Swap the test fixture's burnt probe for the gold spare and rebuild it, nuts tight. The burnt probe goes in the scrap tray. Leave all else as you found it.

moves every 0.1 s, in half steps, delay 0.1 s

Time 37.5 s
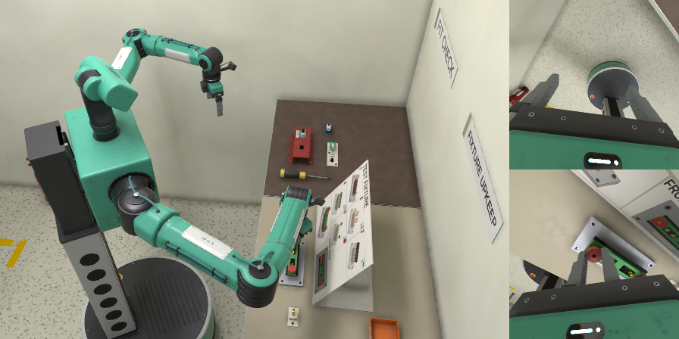C545 R527840505500600500576500435023e493769420 L455801640500600499539500408110e376759690

hold
hold
hold
R497484499
R496470502500504500500
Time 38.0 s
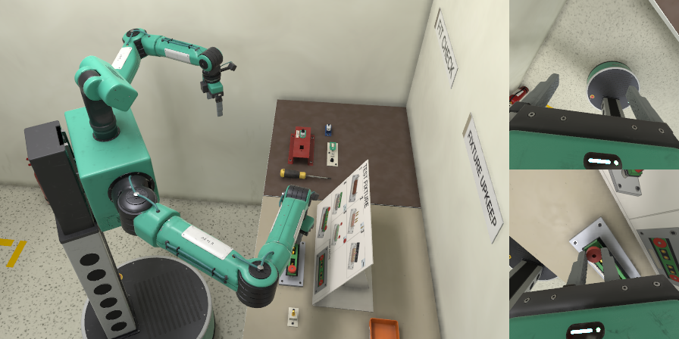C545 R527840505500600500583500445023e493769420 L455801640500600499539500408110e376759690

R497470512500518500500
R496482524500536500500e515492522
R494494534500560500500e520498533
R493502537500580500500e520502533
R492506535500594500500
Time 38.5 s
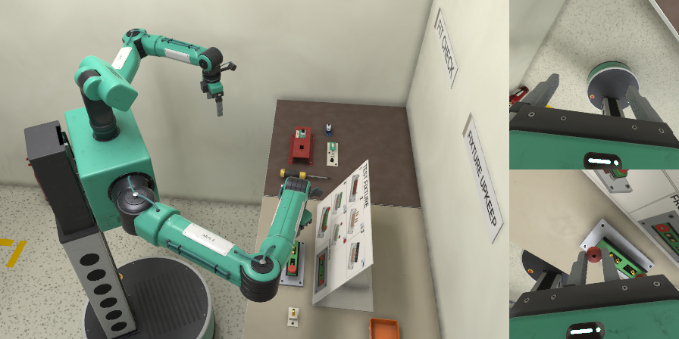C545 R526836512500600500554500416023e496768424 L455801640500600499539500408110e376759690

R492508530500598500500
R492506530500600500500
R493508528500602500500
R495512527500602500500e514508529
R494514525499602498500e513506527
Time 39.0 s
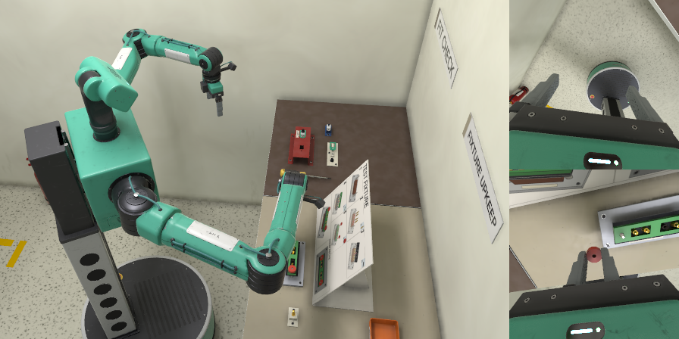C545 R525839520500600500468500405023e500771431 L455801640500600499539500408110e377759690

R493518523499600498500
R494522520500600500500
R496528515500598500500
R496534511500594500500
R497538504500574500500
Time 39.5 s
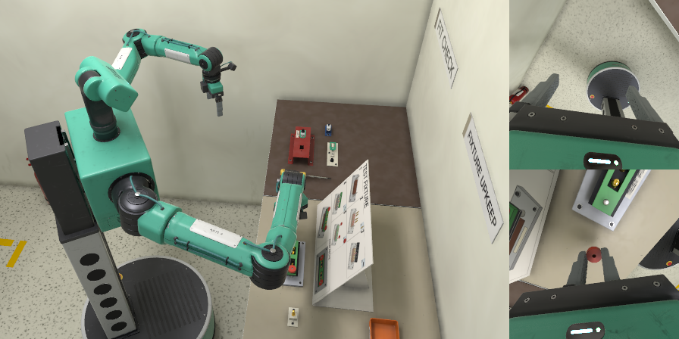C545 R524846525500600500406500465023e501775435 L455801640500600499539499408110e376759690

R498536501499552498500
R497530499499526498500
R497522499502510499500e502502504
Re502498504
R499502498500500500500
